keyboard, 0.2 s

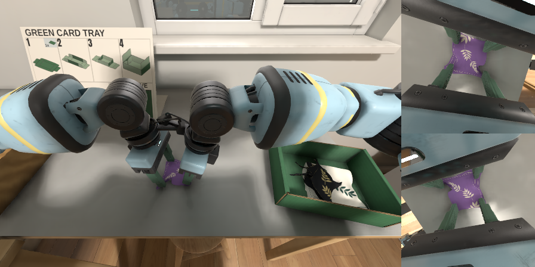R -28 353 210, -22 98 4, 20 0 98, 49. L -93 357 214, 18 98 -3, -15 0 -99, 66. Base. Head 0 46. Camera 1151, 0 71 70, 100 0 0

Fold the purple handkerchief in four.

R> w1
